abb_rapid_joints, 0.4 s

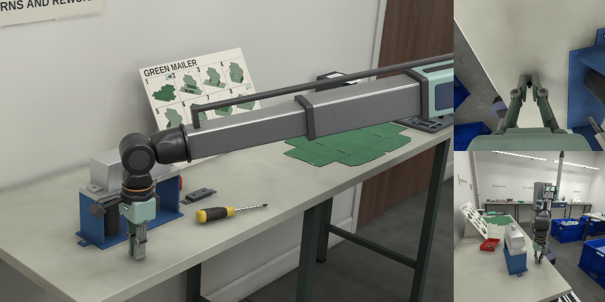R joints 34 80 234 234 0 -80 157, 809 -505 798, 0 0 -100, -19 -98 0, 9. Torso joints 704. Camera 1678 520 1581, -69 -62 -38, -68 73 5
MoveAbsJ [33.6,79.6,233.9,233.9,-0.3,-79.7,157.2], vmax, fine, tool0;
g_MoveTo 9.4;
Set_torso [704.1];

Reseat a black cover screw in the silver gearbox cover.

MoveAbsJ [35.6,79.2,199.2,199.2,8.8,-62.5,152.2], vmax, fine, tool0;
g_MoveTo 0.4;
